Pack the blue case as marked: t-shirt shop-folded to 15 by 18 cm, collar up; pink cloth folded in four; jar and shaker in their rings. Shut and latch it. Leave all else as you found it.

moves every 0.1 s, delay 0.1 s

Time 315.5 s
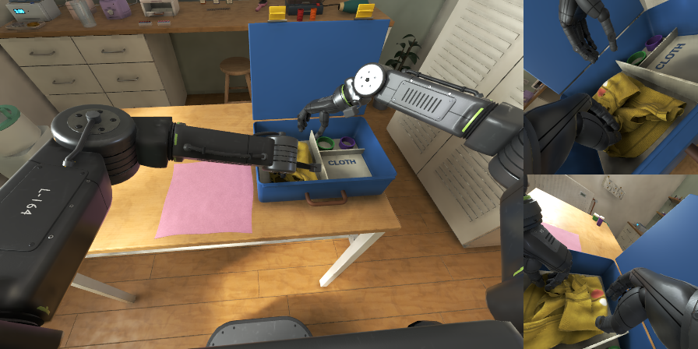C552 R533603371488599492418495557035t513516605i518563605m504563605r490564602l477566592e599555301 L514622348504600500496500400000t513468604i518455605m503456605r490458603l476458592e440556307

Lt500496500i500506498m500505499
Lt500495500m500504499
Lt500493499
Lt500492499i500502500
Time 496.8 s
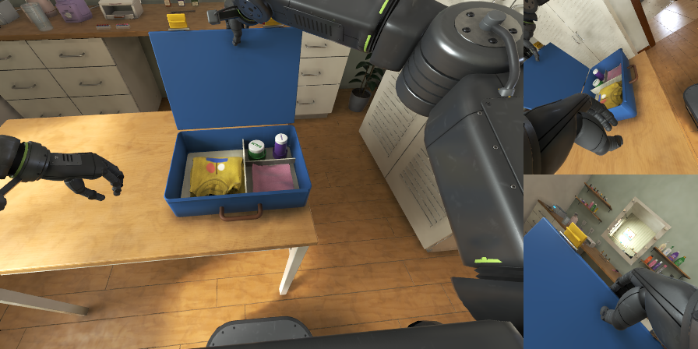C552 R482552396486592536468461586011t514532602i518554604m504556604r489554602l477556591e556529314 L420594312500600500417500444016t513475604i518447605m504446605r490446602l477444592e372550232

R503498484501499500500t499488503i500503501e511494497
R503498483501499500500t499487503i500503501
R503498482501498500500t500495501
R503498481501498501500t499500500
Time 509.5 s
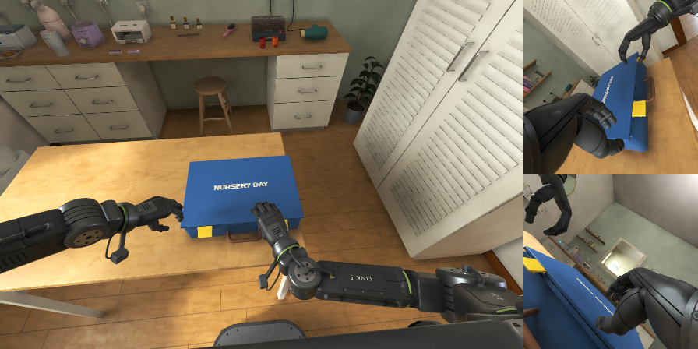C552 R498636320468572561466431564035t512516604i518563606m503563605r489564602l477565591e594610268 L443632314508599513430515431026t512480604i518442605m503441605r489441602l476439592e373561245

R527496503493497496500t500496500i500504500m500504500r500504500l500504500e525476505 L534500501509488492500t500504500i500496500m500496500r500497500l500496500
R526497503493497496500t500498500i500502500m500502500r500502500l500502500e524475505 L531500501509488492500t500502500i500498500m500498500l500498500
R523498502492497496500t500495500i500504500m500504500r500504500l500504500 L527500501509487492500t500504500i500496500m500496500r500496500l500497500
R519499502492498496500t500498500i500502500m500502500r500502500l500502500 L523501501509487493500t500502500i500498500m500498500r500498500
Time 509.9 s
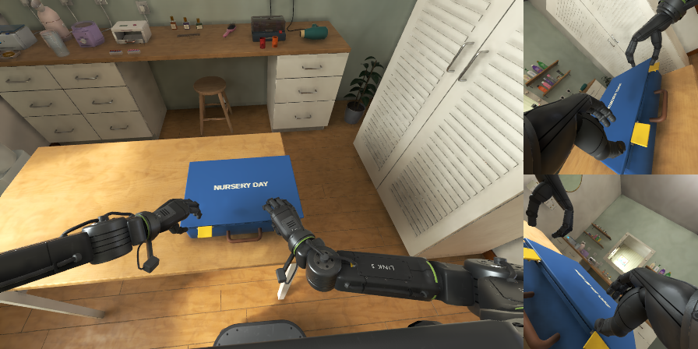C552 R507636321470579554461438568042t512512604i518567606m503567605r489567602l477569591e602602269 L454632315514596524442528424033t512483604i518438605m503438605r489437602l476436592e375570247

R512500501494499497500t500496500i500503500m500503500r500503500l500502500 L519502500509487493500t500504500i500496500m500496500r500496500l500496500
R507503501496499498500r500502500l500502500 L515502500509488493500i500498500m500498500r500498500l500498500
R503506501i500502500m500502500 L511502499509488493500t500504500i500496500m500496500r500496500l501496500
R501508501 L507503499509488493500i500498500m500498500r500498500l501498500
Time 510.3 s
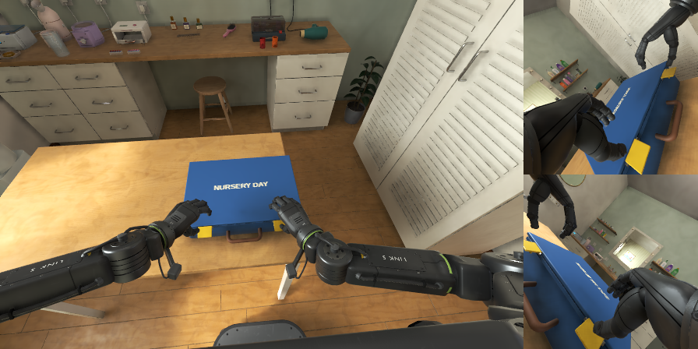C552 R511636322471583548458444572049t512508604i518570606m503570605r489570602l477572591e606597270 L460633316518592536456540420040t512487604i518434605m503434605r489434602l476432592e379580246

L504508499509489494500t500504500i500496500m500496500r500496500l500496500
L502512500509491495500t500502500i500498500m500498500r500498500l500498500e510521490
L500513501508493496500t501503500i500498500m500498500r500498500l500498500e509517493
R500500499 L500511501506495498500i500499500
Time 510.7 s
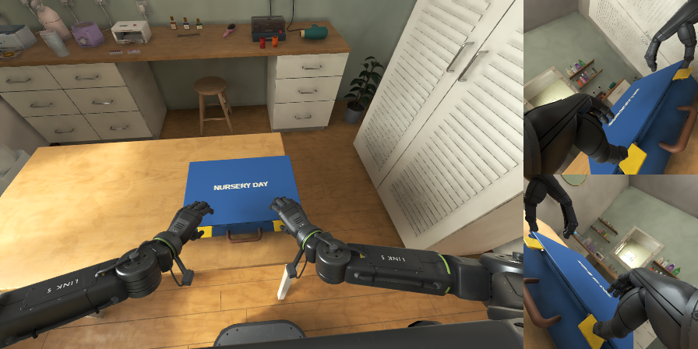C552 R511638322471583547457445572050t512508604i518570606m503571605r489571602l477573591e606597270 L462636316519586547469551420047t512491604i518431605m503430605r489430602l477428592e382588242

Li500499500m500499500r500499500
L500503500
hold
L500500499
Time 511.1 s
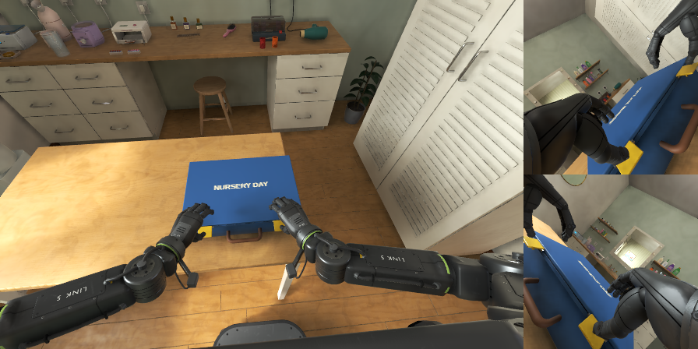C552 R511638322472583547457445572050t512508604i518571606m503571605r489571602l477573591e606598270 L461638317518584551472554421050t513492604i518430605m503430605r489429602l477427592e384591241

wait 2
R500502500 L500503500
R500505502 L500506502
R500507502 L500507502
R500507501 L500507501
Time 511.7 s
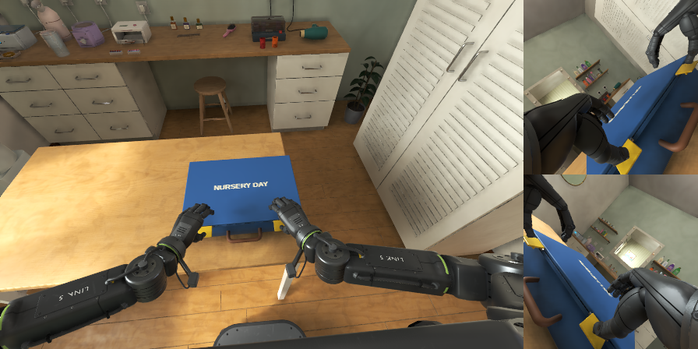C552 R511639323472583547458445572050t512508604i518571606m503571605r489571602l477573591e606598270 L461639317518584551472554421050t513492604i518430605m503430605r489429602l477427592e384592241

R500507499 L500507499
R500506498 L501506498
R500506498 L500506498
R500506499t501500500 L500506499
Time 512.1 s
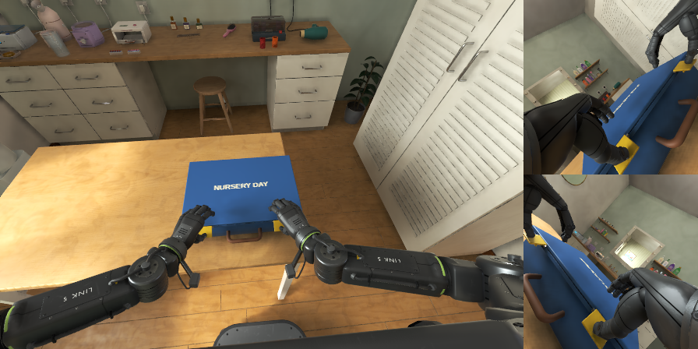C552 R511642323471583547457445572050t512508604i518571606m503571605r489571602l477573591e605599270 L461642317518584551472554421050t513492604i518430605m503430605r489429602l477427592e385593241

R500506500 L500506500t499500500
R500506501 L500506501
R500506501 L500506501
R501506501 L500506502
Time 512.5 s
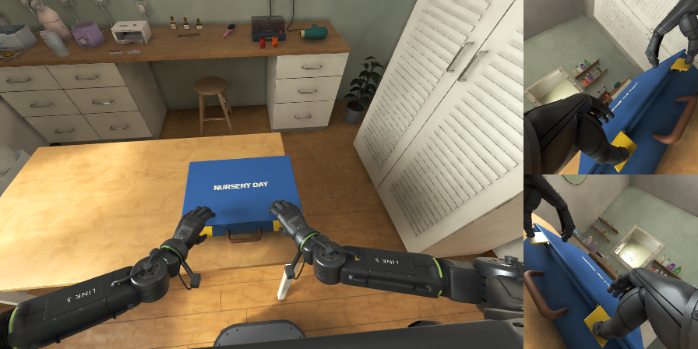C552 R511644323471583547458445572050t513508604i518571606m503571605r489571602l477573591e605600269 L461644318518584551472554421050t512492604i518430605m503430605r489429602l477427592e386594241

R501505502 L500505502
R500505502 L500505502
R500504503 L500504502
R500504503 L500504503
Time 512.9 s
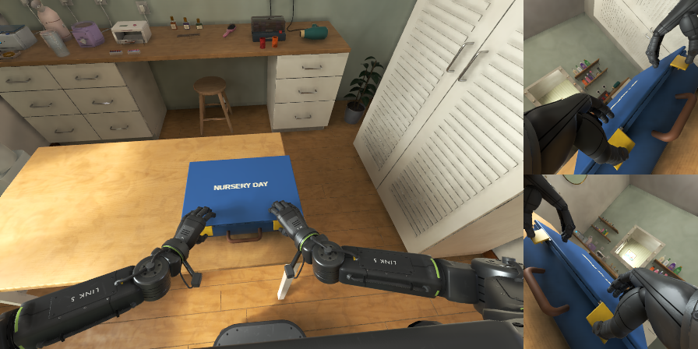C552 R511646324471583547457445572050t513508604i518571606m503571605r489571602l477573591e604600269 L461646319518584551472554421050t512492604i518430605m503430605r489429602l477427592e386595241

R500503503 L500504503
R500503503t499500500 L500503503t501500500
R500502503 L500502502
R500502502 L500502502
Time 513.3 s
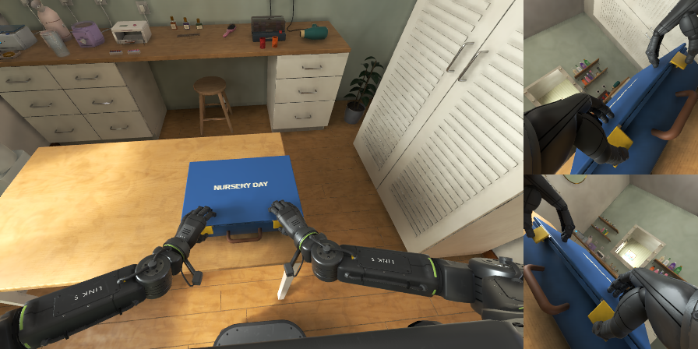C552 R511647325472583547457445572050t513508604i518571606m503571605r489571602l477573591e603601269 L461647320518584551472554421050t513492604i518430605m503430605r489429602l477427592e387596241

R500501502 L500501502
hold
hold
hold
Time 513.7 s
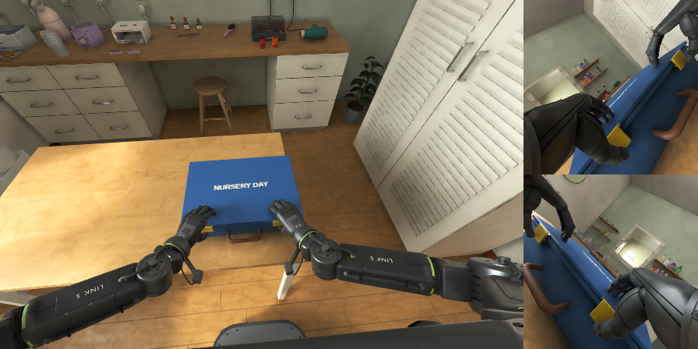C552 R511648326472583547457445572050t512508604i518571606m503571605r489571602l477573591e603601270 L461648321518584551472554421050t513492604i518430605m503430605r489429602l477427592e387597241

hold
R500500500t500503500i500499500r500499500l500498500 L501500500t500497500i500502500m500501500r500501500l500502500
R499500501t501508500i500496500m500498500r500496500l500496500 L501500501t500492500i500504500m500502500r500503500l500503500
R499499501t500504500m500496500l500496500 L501499501t500499500i500501500m500501500l500503500
R499498501t500505500m500498500r500496500l500496500e499498506 L501499501t500494500i500503500m500502500r500505500l500504500
R499498501t500507500e499498506
Rt500509499i500497500m500498500r500497500l500497500e500498504 Lt500493499i500504500m500503500r500504500l500504500
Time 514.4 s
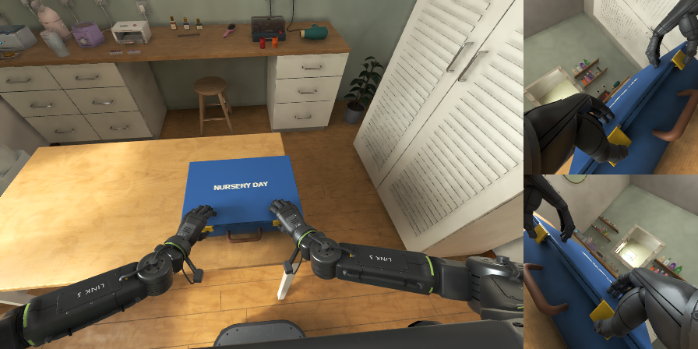C551 R510648326471583547458445572045t513511605i518568606m503569605r489567602l477568591e603601270 L461648321518584551472554421045t513489605i518432605m503431605r489433602l477431592e388597242

Rm500498500r500497500 Lt500492499i500504500m500503500r500503500l500503500
Lm500504500r500503500l500503500
hold
L500500500
Lt499494500i500502500
Lt499495500i500501500m500502500
Lt499496500
Rt500507500 Lt499497500i500499500
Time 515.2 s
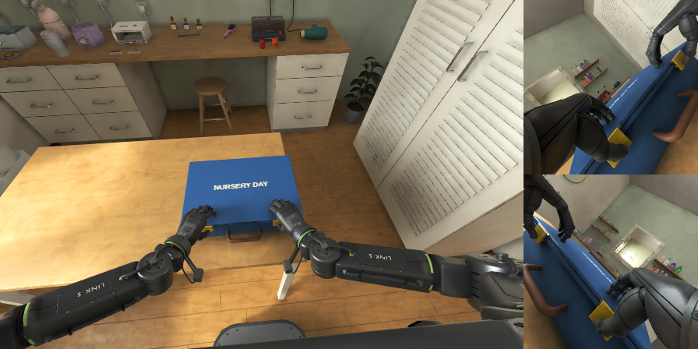C551 R510647327472583547458445572043t513511605i518566606m503567605r489563602l477565591e602601271 L461647322518584551472554421043t513489605i518434605m503432606r489438602l477437592e388597242

Rt500503500i500499500 Lt500498500i500500499m500501500
Rt500501500i500501500m500501500 L500500500t500499500i500501500m500500499
Rt500499500r500501500l500501500 L500500499t500501500i500499500m500499500r500499500l500499500
R500499499r500502500l500502500 L500499498t500502500i500498500m500497500r500497500l500497500
R500498498i500501500r500501500l500501500 L500498497t500501500i500499500m500498500r500498500l500498500
R500498496t500500499i500502500m500502500r500502500l500502500 L501496496t500501500i500498500m500498500r500498500l500498500
R500496495t500496500i500506500m500505500r500506500l500504500 L501494494t500505500i500494500m500495500r500492500l500492500
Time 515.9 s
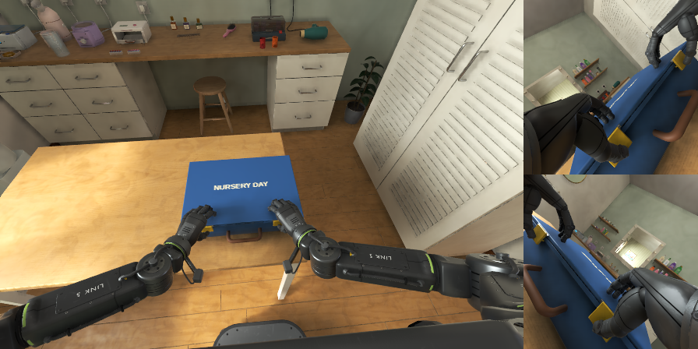C552 R510647326472583547457445572046t513509605i518567606m503568605r489564602l477567592e603601271 L461647321518584551472554421046t513490605i518433605m503430605r489436602l477434592e388597242

R501495494i500505500m500504500r500509500l500506500 L501492493t499506500i500493500m500496500r500490500
R501493494t500496500i500505500m500504500r500508500l500505500 L500490493i500495500m500497500l501495500
R502491494t500497500m500503500r500506500l500504500 L500487492t500504500i500496500m500497500r500494500l501496499
R502488493t500496500i500504500m500504500r500505500l500503500 L499485492t500505500i500495500m500495500r500494500l500494498
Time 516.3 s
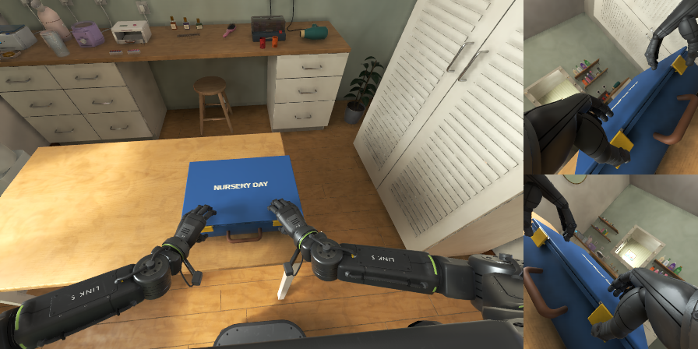C552 R510645325472583547457445572056t513505604i518574606m503573605r489573602l477573592e603600271 L461644319518584551472554421057t513496605i518426605m503426605r489426602l477426592e386595241

R502486493l500502500 L499482492
R502483492t500496500i500505500m500504500r500504500l500505498 L499481492t500505500i500495500m500495500r500495500l499495498
R503482492 L498481492
R503482492t500496500i500504500m500505500r500504500l499506498 L498481491500501500500t500504500i500496500m500496500r500496500l500496498
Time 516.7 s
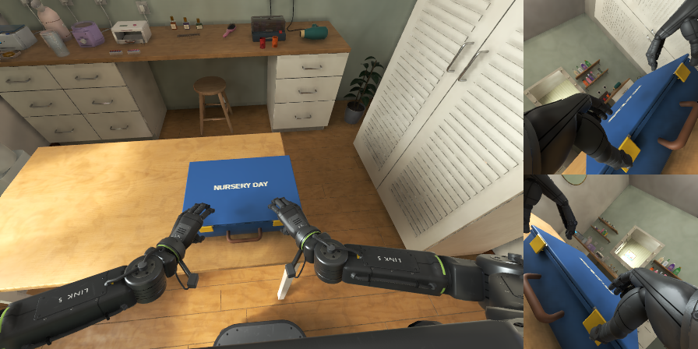C552 R511641323472583547458445572065t513501605i518579606m503578605r489579603l477577591e605599270 L461639317518584551472554421069t513501605i518420605m503420605r489419602l477420590e384592240

R503482492l499505498 L496482491498502500500
R504482492499499499500t500496500i500503500m500504500r500504500l499505498 L494482491497504501500t500503500i500497500m500497500r500497500l500496498
R506483493497497498500 L490482491496505502500
R510483493496495497500t500497500i500503500m500503500r500503500l500502499 L486483491495506502500t500503499i500498500m500497500r500497500l500496498
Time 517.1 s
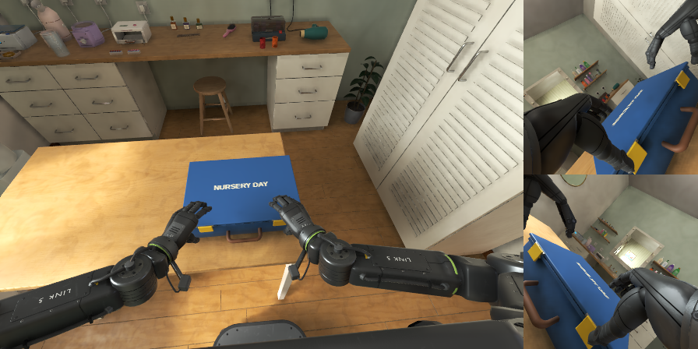C552 R512635320472584547457446572074t513496605i518583606m503583605r489583603l476583588e608596270 L459633314519585549470552420077t513505605i518415605m503416605r489416603l477417588e381587239

R513484493496494497500 L482482491495506502500
R517483493496494497500t500497499i500503499m500503500r500503499l500502499 L479482490495506502500t500503499i500498499m500496500r500497500l500497499
R521483493495495497500t500498500 L476482489495506503500
R523483494495495497500t500497499i500503499m500503500r500503500l500502499 L476483490495505503500t500502499i500497499m500497500r500497500l500498499
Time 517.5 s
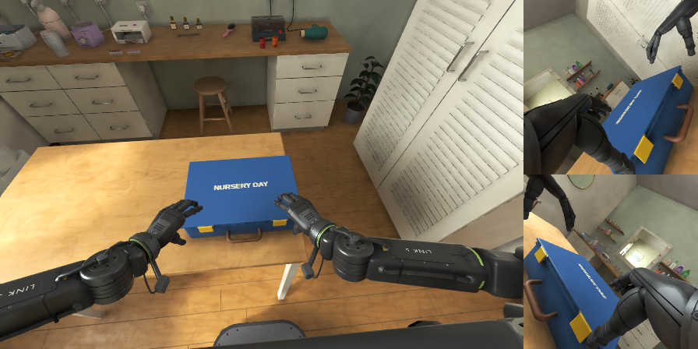C552 R517629318472587541450451571080t513493604i518585606m503586605r489586602l477585587e613589270 L453627311520588542463547420081t513508604i518414605m503413605r489412603l477414587e376576237

R525484494496495497500l500502499 L478485491496504502500
R525485495496495497500t500498500m500503500r500502500l500502499 L482488493497503501500t500502500
R523487495497496498500i500503499 L487492494498503501500
R518489496497496498500t500499500r501502500 L492495496
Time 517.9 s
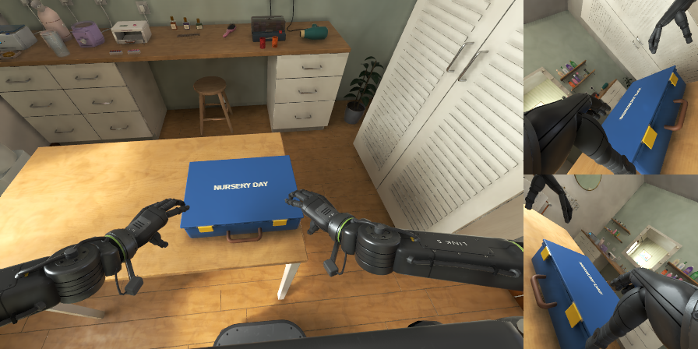C551 R525624316473590535444456571081t513490603i518587605m503589605r489589602l477587586e620577267 L446622308520591537458542420081t513510603i518411604m503411605r489410603l477412586e372563233

R513493497 L496497497499501500500
R508495498
hold
hold
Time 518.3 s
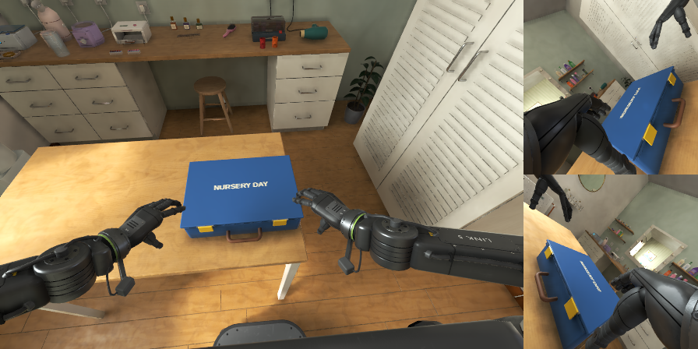C551 R529622315474591532442459570081t513490603i518589604m503590605r490591602l476588586e623571264 L445622307520591536457541420081t513511603i518411604m503411605r489410603l477412586e372559232

hold
hold
hold
R500500499
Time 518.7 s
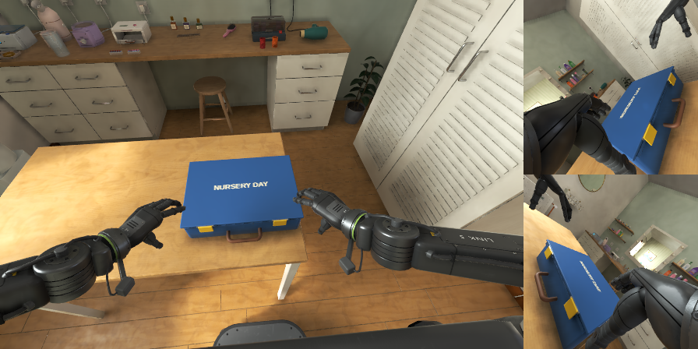C551 R529622315474591532442459570081t513489603i518589604m503590605r490591602l476588586e624570264 L445622307520591536457541420081t513511603i518411604m503411605r489410603l477412586e372559232

hold
hold
R500500499
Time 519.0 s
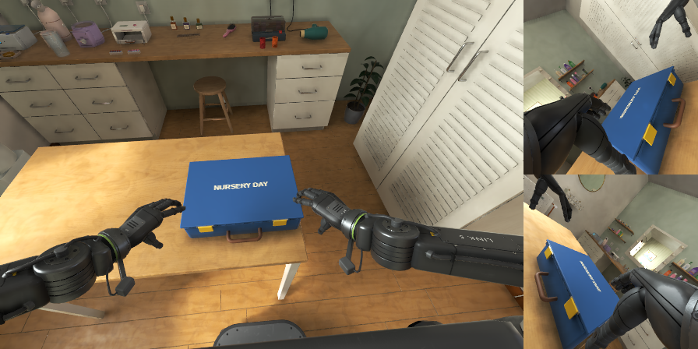C551 R529622315474591532442459570081t513489603i518589604m503590605r490591602l476588586e624570264 L445622307520591536457541420081t513511603i518411604m503411605r489410603l477412586e372559232

hold
hold
hold
hold
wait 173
done
